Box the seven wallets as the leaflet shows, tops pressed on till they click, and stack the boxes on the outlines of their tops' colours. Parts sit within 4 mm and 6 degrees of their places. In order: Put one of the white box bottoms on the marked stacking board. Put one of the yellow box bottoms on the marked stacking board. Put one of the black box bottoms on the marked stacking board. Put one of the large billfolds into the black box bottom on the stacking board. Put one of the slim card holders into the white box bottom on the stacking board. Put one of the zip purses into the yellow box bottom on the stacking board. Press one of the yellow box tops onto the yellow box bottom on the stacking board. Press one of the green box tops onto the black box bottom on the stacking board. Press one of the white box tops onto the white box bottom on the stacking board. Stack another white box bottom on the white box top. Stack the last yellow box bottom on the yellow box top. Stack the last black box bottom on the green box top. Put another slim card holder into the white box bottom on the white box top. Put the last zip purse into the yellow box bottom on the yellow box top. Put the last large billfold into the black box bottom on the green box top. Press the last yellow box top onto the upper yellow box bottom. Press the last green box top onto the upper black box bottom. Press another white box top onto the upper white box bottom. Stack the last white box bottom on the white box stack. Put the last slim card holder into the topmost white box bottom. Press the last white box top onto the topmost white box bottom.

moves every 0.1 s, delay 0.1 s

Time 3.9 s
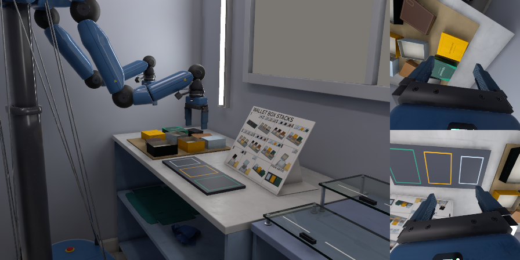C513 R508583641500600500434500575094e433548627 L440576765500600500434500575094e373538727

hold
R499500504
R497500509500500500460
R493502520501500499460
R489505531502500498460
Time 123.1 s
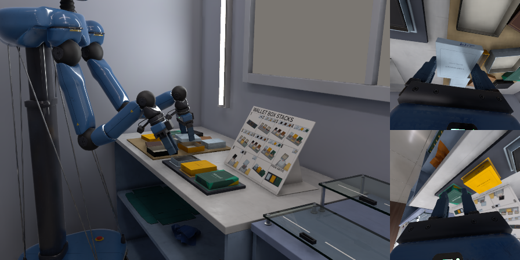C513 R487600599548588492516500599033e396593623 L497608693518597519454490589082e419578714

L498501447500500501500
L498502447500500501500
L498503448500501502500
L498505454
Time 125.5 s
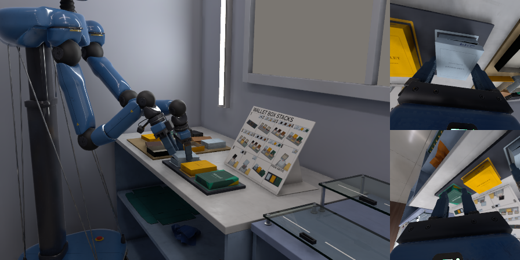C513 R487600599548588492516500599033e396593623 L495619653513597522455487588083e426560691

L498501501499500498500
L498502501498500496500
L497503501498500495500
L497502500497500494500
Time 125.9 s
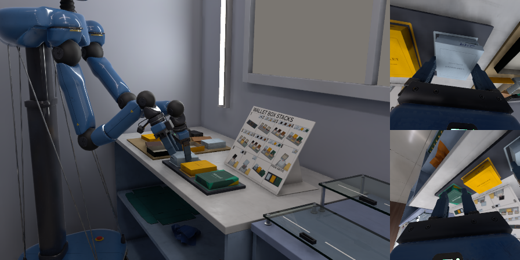C513 R487600599548588492516500599033e396593623 L494620654516597520454489588083e423564693

L498502500497500493500
L498503501497500494500
hold
L500501500500500499500
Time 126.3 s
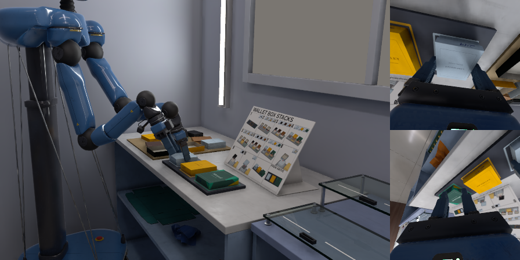C513 R487600599548588492516500599033e396593623 L493621654525595516454497589083e418570696

hold
hold
hold
hold
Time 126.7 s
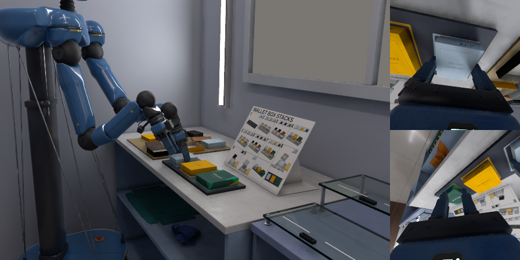C513 R487600599548588492516500599033e396593623 L493621654526595516454498589083e417571696

L503501499499500499500
L506502498498500498500
L505503499
L503504499
L501505499
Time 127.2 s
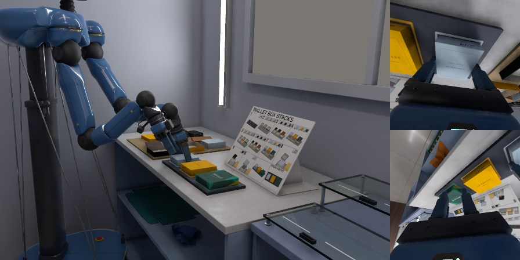C513 R487600599548588492516500599033e396593623 L495622653528595514454500589083e418570696

L500505500
L500505500
L500506500
hold
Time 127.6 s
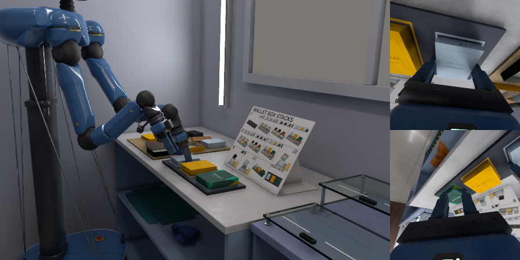C513 R487600599548588492516500599033e396593623 L496623653528595515454500589083e418570696

hold
L500502500
L500500500
hold
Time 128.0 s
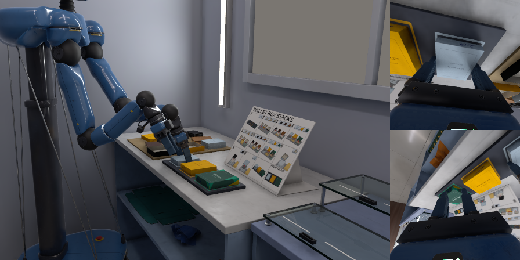C513 R487600599548588492516500599033e396593623 L495623653528595515454500589083e418570696

L500500500
hold
hold
L500500500499500500510
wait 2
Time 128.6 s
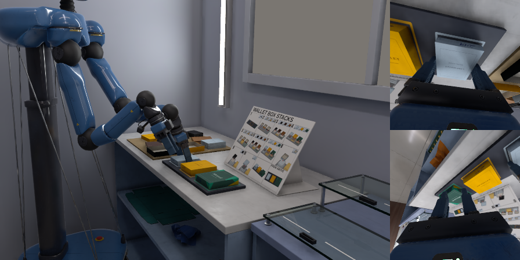C513 R487600599548588492516500599033e396593623 L496623653528595514454500589083e418570696

hold
hold
hold
L500496500
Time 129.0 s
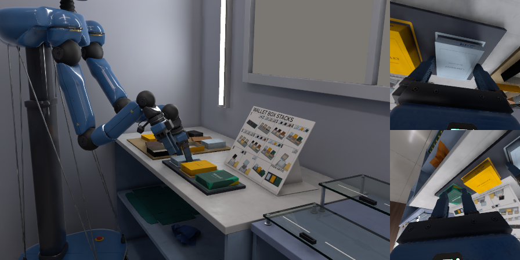C513 R487600599548588492516500599033e396593623 L496623653528595514454501589093e418570696

L499490500
L499482505500501500500
L498475513501503500500
L497475525501507499500
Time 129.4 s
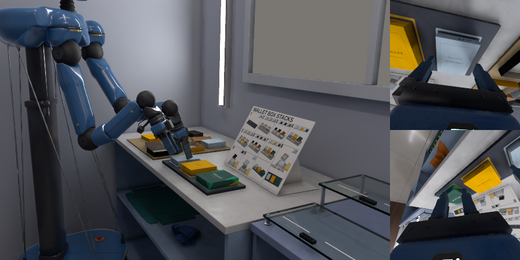C513 R487600599548588492516500599033e396593623 L495617655528595514455501589093e418571697

L495483538501512499500
L494491545501515499500
L495495543501517498500
L495497539501518498500
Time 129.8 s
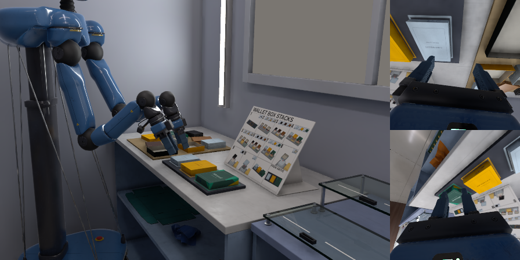C513 R487600599548588492516500599033e396593623 L493610671532594509473501596093e412579707

L495498536501518499500
L496498534501517499500
L496497533500517498500
L496497532500517498500
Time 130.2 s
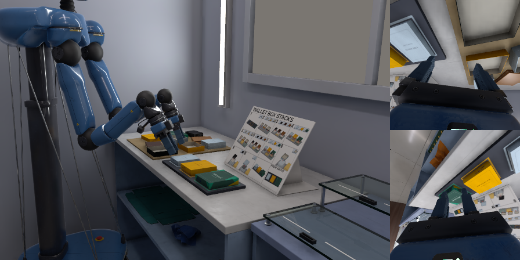C513 R487600599548588492516500599033e396593623 L490609686536593500500500600093e405586718

L495498531500517498500
L495498531500518498500
L496498531500518498500
L496497532500517498500
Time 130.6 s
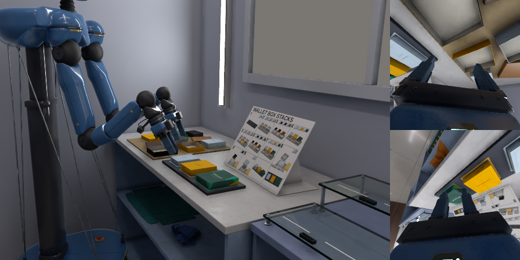C513 R487600599548588492516500599033e396593623 L488608700537592490527500596093e399590727

L495497532500517499500
L494498533500517499500
L494498535499517499500
L494498537499518498500
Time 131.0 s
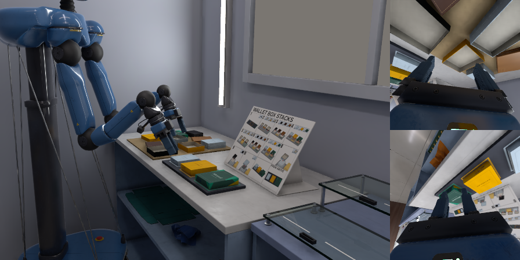C513 R487600599548588492516500599033e396593623 L485607714535591479551500586093e395592733

L493498540499518498500
L493500540499515499500
L494504537500512499500
L496508528500509499500
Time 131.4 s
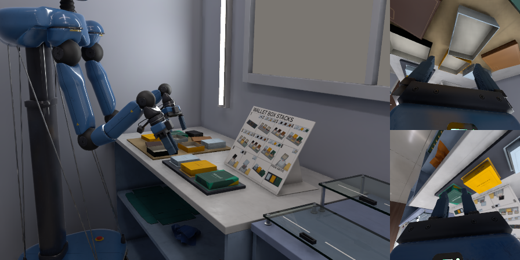C513 R487600599548588492516500599033e396593623 L482607731531590469570500571093e394592739

L497511517500505500500
L498510508
L499505503
L500502500
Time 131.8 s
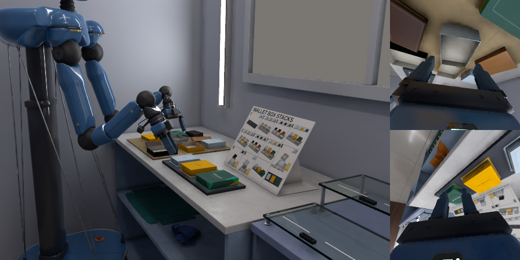C513 R487600599548588492516500599033e396593623 L481611738529590467575500566093e393592742

hold
hold
hold
L499504501
L499510501
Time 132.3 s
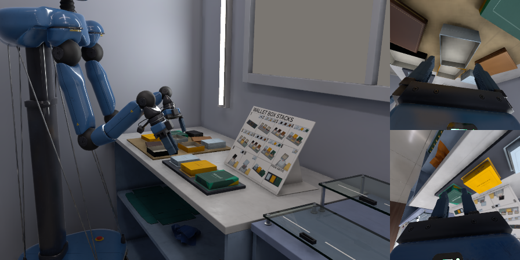C513 R487600599548588492516500599033e396593623 L481611738529590467575500566093e393592742

L499515501
L500516501500501501500
L500513500
L500508500500500500500
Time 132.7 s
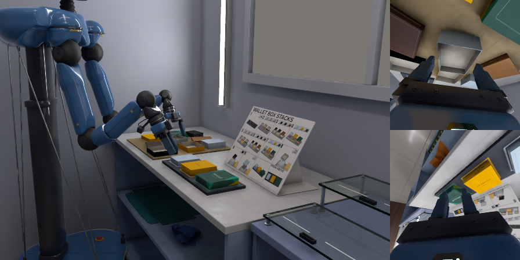C513 R487600599548588492516500599033e396593623 L480617739529590467575500566093e391593741

hold
hold
L500500500500500500480
L500500500
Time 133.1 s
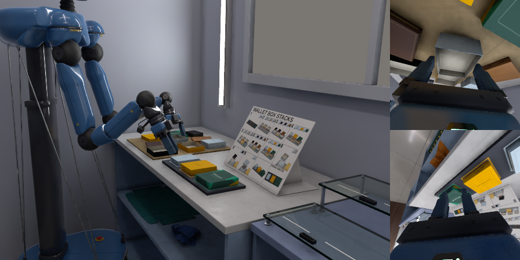C513 R487600599548588492516500599033e396593623 L481620739528590467575500566093e390593741

hold
hold
hold
hold
L499499500
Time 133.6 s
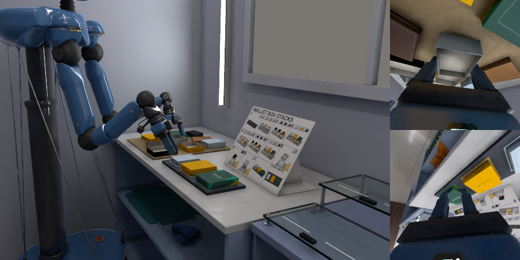C513 R487600599548588492516500599033e396593623 L481619739528590467575500566079e390593741

L499494500
L500489500
L501486500
L500487500
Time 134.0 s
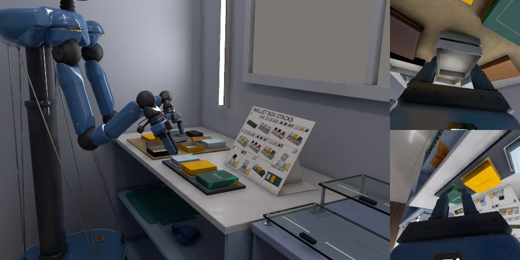C513 R487600599548588492516500599033e396593623 L480617739529590467575500566078e391593741

L500491500
hold
hold
hold
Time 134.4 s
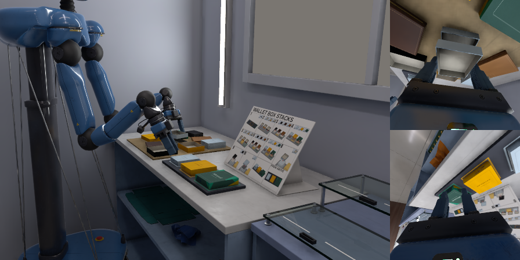C513 R487600599548588492516500599033e396593623 L481613739528590467575500566078e392593742

L500496495500499500500
L501492489500497500500
L504491477500493500500
L506493465500489500500
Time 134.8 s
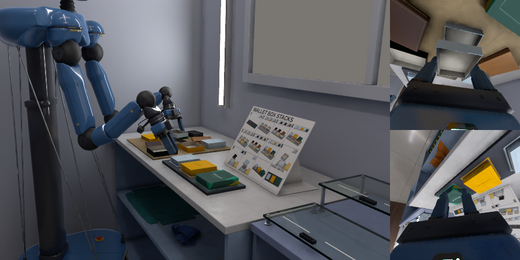C513 R487600599548588492516500599033e396593623 L481611735530590468573500568078e393593741

L506496458500485499500
L506498457500483499500
L505499460499482500500
L505499463499482500500
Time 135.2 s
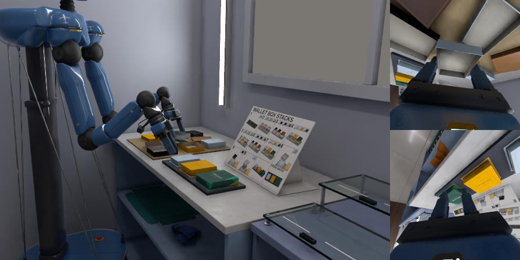C513 R487600599548588492516500599033e396593623 L484610717536590476555500583078e392593736

L505499465500482500500
L505499466500482500500
L505500467499483500500
L505500467499483500500
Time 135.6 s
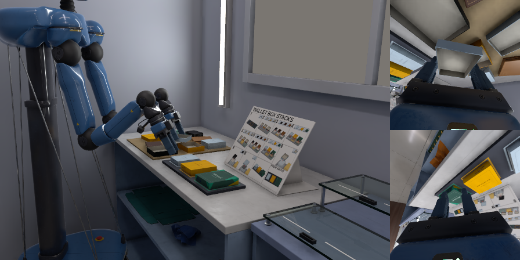C513 R487600599548588492516500599033e396593623 L487610702541590487530500595078e393592731

L505499467500482500500
L504500467500482500500
L504500467500482500500
L505499466500482500500
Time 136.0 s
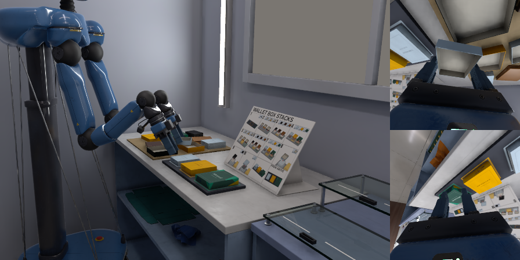C513 R487600599548588492516500599033e396593623 L490610687544590499503500600078e398590723

L505499465500482500500
L505500463500482500500
L505500461499482500500
L506501459499483499500
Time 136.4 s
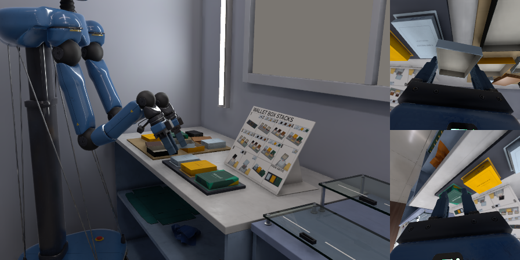C513 R487600599548588492516500599033e396593623 L492610672542590511475500597078e406584711

L505503461500486499500
L504506465500489500500
L503508475499493500500
L502509485499496500500
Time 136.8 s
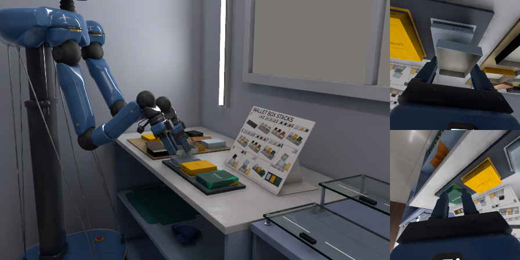C513 R487600599548588492516500599033e396593623 L495612655539590520456500590078e413575698

L501507494
hold
hold
L500500500
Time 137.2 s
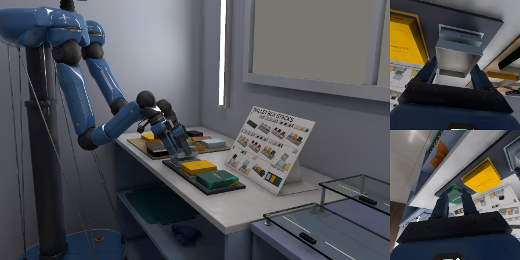C513 R487600599548588492516500599033e396593623 L496615653539590520454500589078e415572695

hold
L500500500
hold
L500502501
L500504501
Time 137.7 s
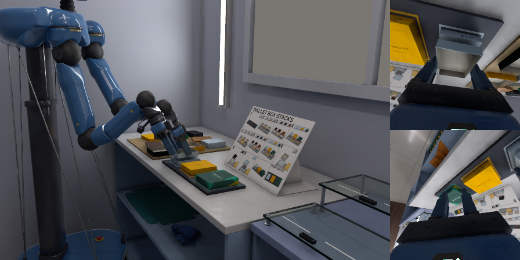C513 R487600599548588492516500599033e396593623 L496615653539590520454500589078e415572695

L500506500501500500500
L500507500
L500505500
L500503500500500500511
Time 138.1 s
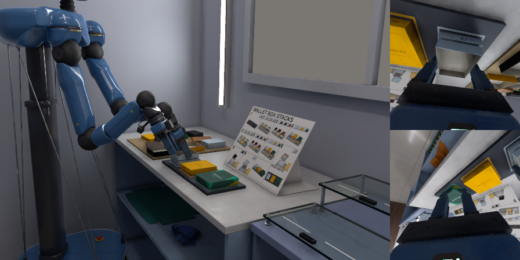C513 R487600599548588492516500599033e396593623 L496618653539590521454499589078e415572695

L500501500
hold
hold
hold
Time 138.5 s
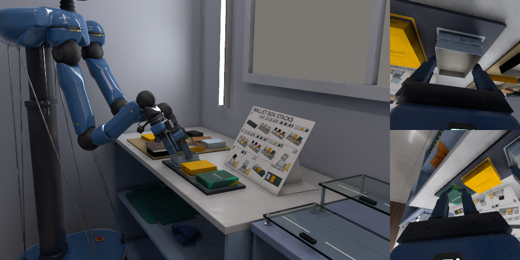C513 R487600599548588492516500599033e396593623 L496618653539590521454500589089e415572695

hold
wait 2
L500493500
L500485501500500500460
L502477509500499499460
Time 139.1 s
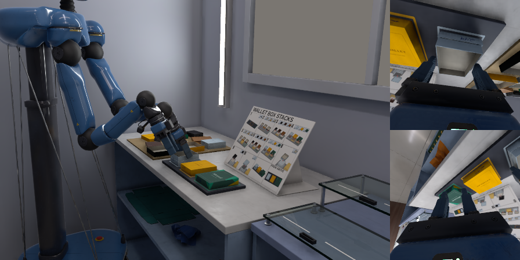C513 R487600599548588492516500599033e396593623 L496616653539590521454500589089e415572695

L505473520500499499460
L510479535501500498500
L514488547502499496460
L515496553503499496460
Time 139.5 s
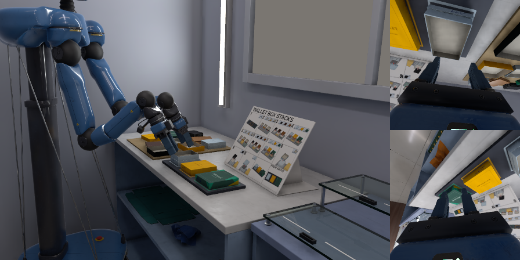C513 R487600599548588492516500599033e396593623 L499607664541588521454500589062e415574699

L515499554503499495469
L515501553502499495500
L514503551502499496500
L512508544502499497500
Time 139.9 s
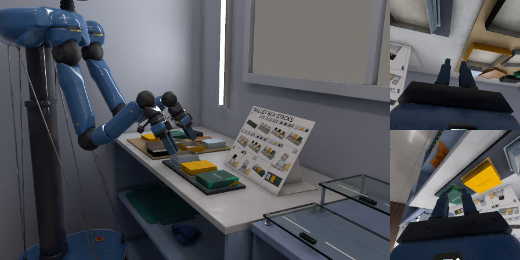C513 R487600599548588492516500599033e396593623 L505606688547585525453501588024e412581711

L510513534502499498500
L505516519
L502516507500500499500
L500511501
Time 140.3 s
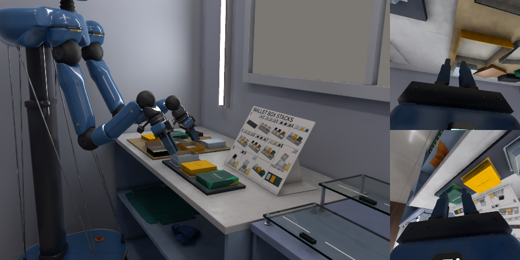C513 R487600599548588492516500599033e396593623 L508612700548583527452500588024e410584717

hold
hold
L500500500
hold
hold
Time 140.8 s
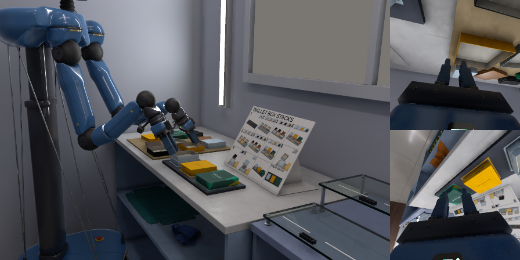C513 R487600599548588492516500599033e396593623 L508614700549583527452500588024e409585718

L499505499501500500500
L499510499
L500515500
L500518501
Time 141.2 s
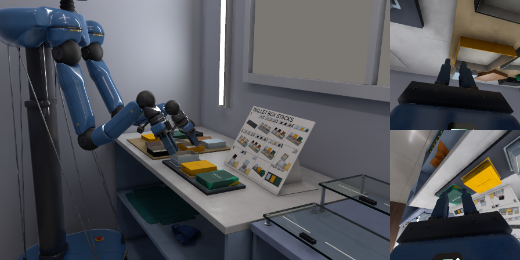C513 R487600599548588492516500599033e396593623 L508617700549583527452500588024e409585718

L500515501
L500509500
hold
L499501500
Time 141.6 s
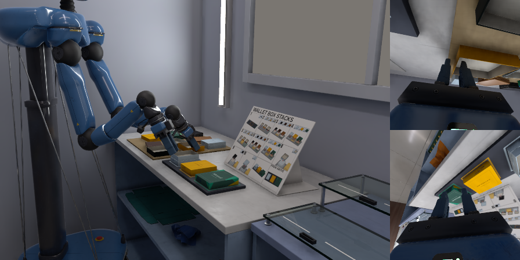C513 R487600599548588492516500599033e396593623 L508623700549583527452500588024e408585718

L499500500500500500476
hold
hold
hold
hold
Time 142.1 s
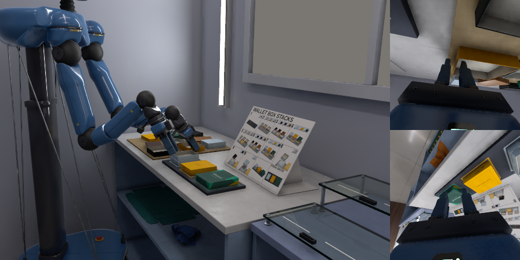C513 R487600599548588492516500599033e396593623 L508623700549583527452500588017e408585719

hold
L500498500
L500494500
L500490500
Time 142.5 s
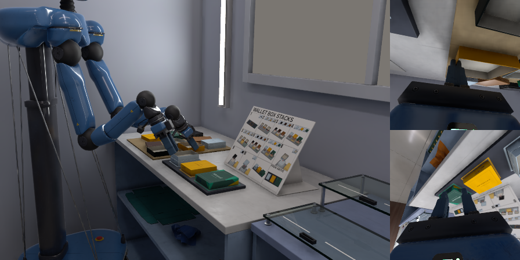C513 R487600599548588492516500599033e396593623 L508623700549583527452500588001e408585719

L500486500
L500486500
L500491500
hold
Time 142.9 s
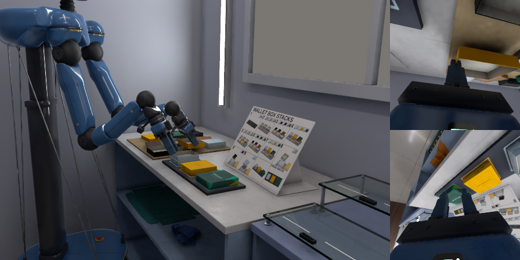C513 R487600599548588492516500599033e396593623 L508617700549583527452500588001e408585718

hold
hold
L500493500
L500484499
L499473492500502500500
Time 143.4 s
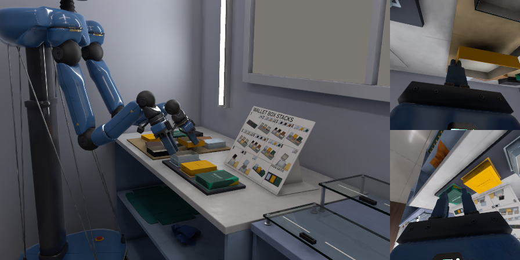C513 R487600599548588492516500599033e396593623 L508615700549583527452500588001e409585718

L499468482500505500500
L498475468500511500500
L496487456500516500500
L494495453500518500500
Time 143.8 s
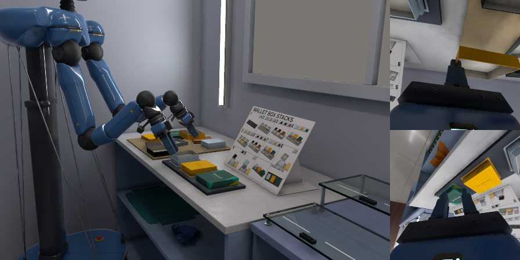C513 R487600599548588492516500599033e396593623 L507604690552583521463500593001e411583715

L494499457500519500500
L494499462500519500500
L493499465500519500500
L493500467500519500500
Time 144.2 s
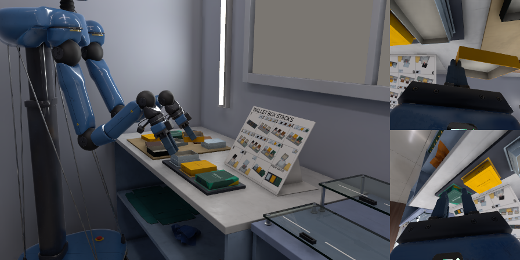C513 R487600599548588492516500599033e396593623 L505603671556583506490499600001e410582710

L493500469500519500500
L493499470500519500500
L493499471499519500500
L493500472499519500500
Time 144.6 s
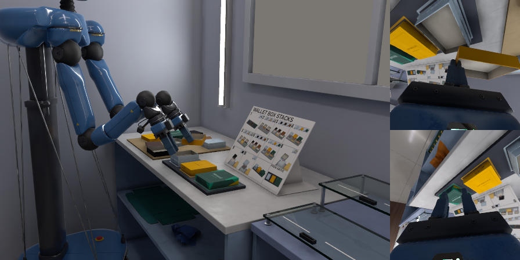C513 R487600599548588492516500599033e396593623 L503603657555583490519499598001e409581708

L494500473500520500500
L494500474500520500500
L494500474500519500500
L494500474500519500500
